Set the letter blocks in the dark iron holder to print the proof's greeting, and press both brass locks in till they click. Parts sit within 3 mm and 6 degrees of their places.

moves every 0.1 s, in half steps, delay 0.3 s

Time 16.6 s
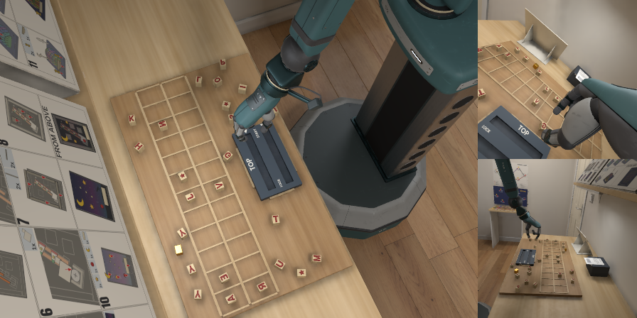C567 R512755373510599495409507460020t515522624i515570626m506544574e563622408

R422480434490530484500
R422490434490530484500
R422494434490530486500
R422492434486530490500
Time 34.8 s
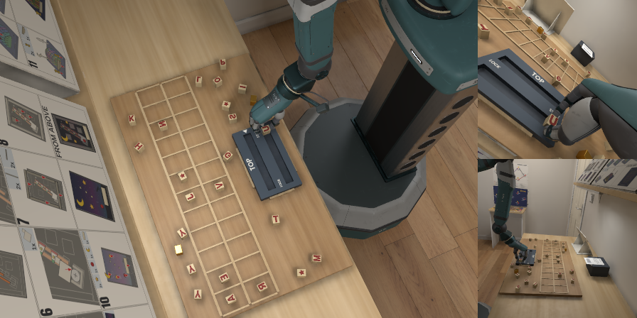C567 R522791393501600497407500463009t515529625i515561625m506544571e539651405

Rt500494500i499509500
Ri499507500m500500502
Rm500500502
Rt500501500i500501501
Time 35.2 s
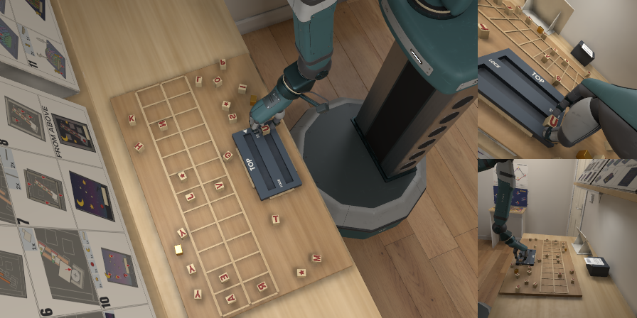C567 R522791393501600498407500463015t515525625i516565625m506544571e539651406

Rt500505499i500499500m499500500
Rm500500498
Ri500499500
R499498502t500502500m500500498
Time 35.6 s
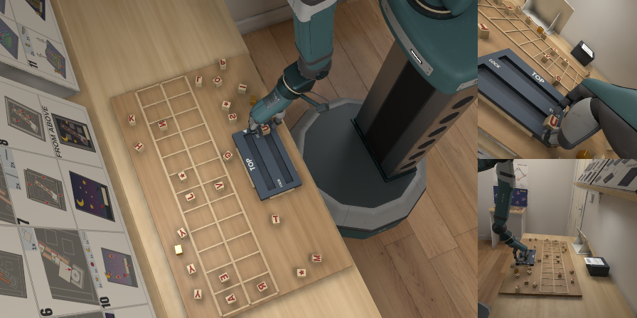C567 R522791393501600498407500463020t515522624i515571625m506544574e539651406

R498480506m500500498
R491464516502502501500i500499500
R478470543504506501500t500497501m500500502
R464484570508512502500
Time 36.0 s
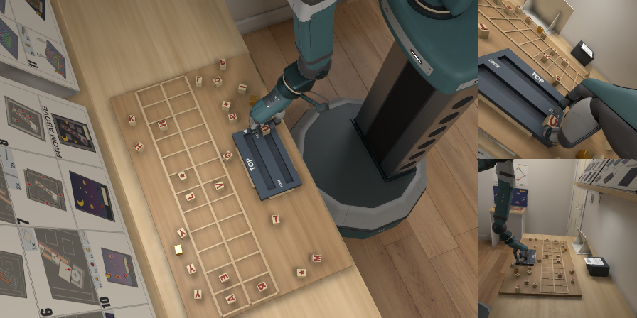C567 R522790394501600498407500463016t515527624i515570625m506544571e539650406

R455488584508516502500
R454488588508516502500m500500502
R453490590510514503500
R453494592510514503500
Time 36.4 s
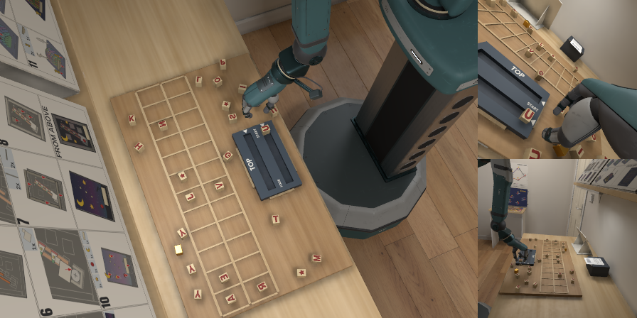C567 R516785404500600501405500469017t515524625i515569625m506544573e540644413

R452500594510514501500
R454508595510512501500
R455512591510510501500
R457512585508510502500
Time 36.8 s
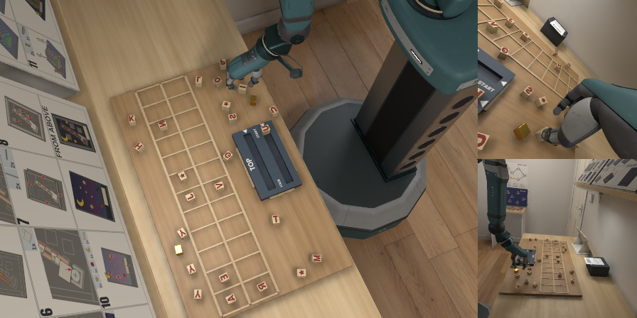C567 R507783423499600507402500480018t515524625i515569625m506544574e538642427

R468514570506508502500
R479514548506504502500
R488508526
hold
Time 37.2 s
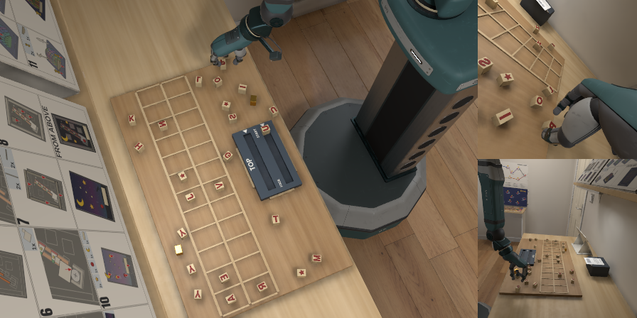C567 R497786441499599514401501488018t515524625i515569625m506544574e536645440

hold
hold
hold
R500502492
R501508484498498499500
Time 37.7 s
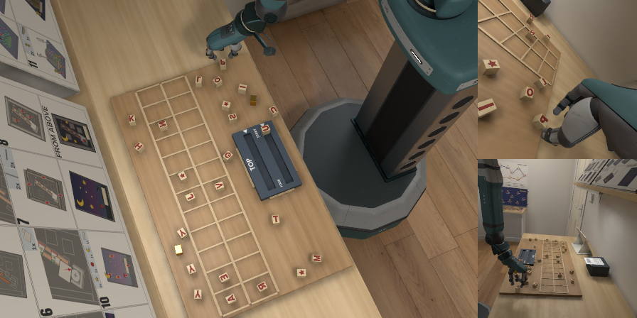C567 R495787446498599516401500489018t515524625i515569625m506544574e535647444

R500516485
R500522494
R500522500
R500518500t500506500i500496500
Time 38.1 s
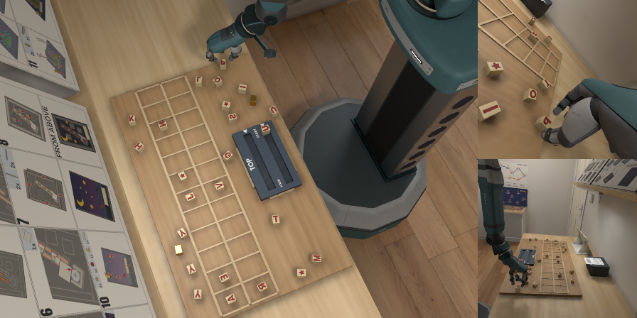C567 R495788444499599515401500488018t515524625i515569625m506544574e535648443

R500510500
Rt500506500i500495500
Rt500505500i500495500
Rt500505500i500495500
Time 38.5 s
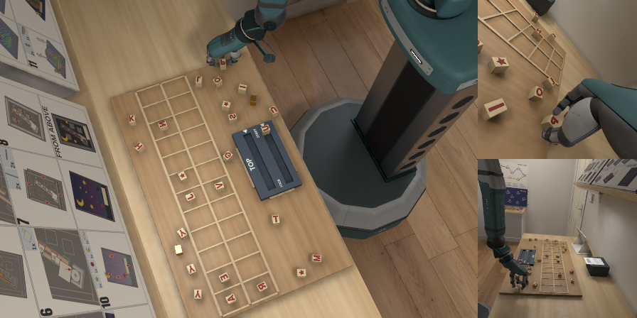C567 R495793443499599515401500488014t515527625i515567625m506544574e533652442

Rt500505500i500495500
Rt500506500i501495500
Rt500503499i500497499m500500499
Rm500500498
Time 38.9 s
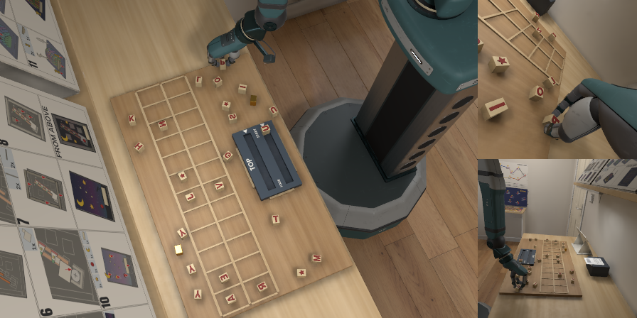C567 R495793444499599515401500488005t515533625i515562626m506544574e532652442

Rm500500497
R500502500497502501500
R499502502489514501500
R499500502479530500500
R499500502470542501500
